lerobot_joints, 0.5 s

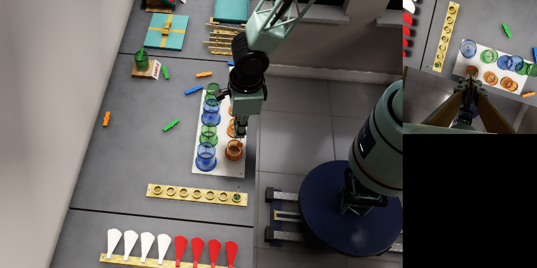R joints -12 30 128 1 23 0, 596 120 975, -1 1 -100, 17 -98 -1, 1. Torso joints 159. Base. Camera 650 799 1979, 5 -55 -84, -99 -10 0
{"j1.pos": -11.7, "j2.pos": 29.6, "j3.pos": 127.7, "j4.pos": 1.3, "j5.pos": 23.4, "j6.pos": 0.5, "grip.pos": 1, "t1.pos": 158.6, "forward.pos": 0.0, "left.pos": 0.0, "turn_left.pos": 0.0}

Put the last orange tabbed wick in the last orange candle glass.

{"j1.pos": -11.0, "j2.pos": 30.6, "j3.pos": 126.7, "j4.pos": 0.2, "j5.pos": 22.6, "j6.pos": 0.9, "grip.pos": 0, "t1.pos": 158.6, "forward.pos": -0.3, "left.pos": 0.0, "turn_left.pos": 0.0}
